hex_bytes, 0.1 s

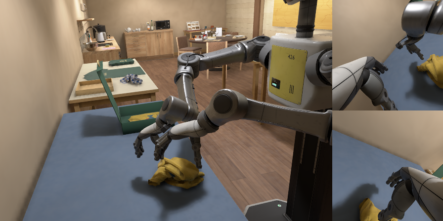R -100 533 895, 0 100 0, -93 0 37, 78, tips 11 3 134, 25 98 135, 6 98 135, -11 98 131. L 13 417 674, -17 98 5, 94 17 -28, 104, tips 9 10 133, 25 -112 135, 6 -113 135, -11 -113 131. Base. Camera 649, -2 36 93, 100 7 0

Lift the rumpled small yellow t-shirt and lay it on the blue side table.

7FD7FE8228017FD80E6A38058228018007CF7FE8007D48008007D2800800800800800800800000800800800800800800800800800800800800800800800
